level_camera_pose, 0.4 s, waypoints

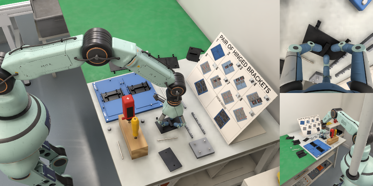R 135 1120 831, -1 100 0, 92 1 39, 27, tips 0 -21 133, 19 11 132, -19 11 133. Base. Camera 1927, 0 74 67, 100 1 0
R534780458499600500592501539027t500500500i500500500m500500500 B500500500

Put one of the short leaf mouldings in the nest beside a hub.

R534781458500600500592500539021t500504500i496498500m505497500
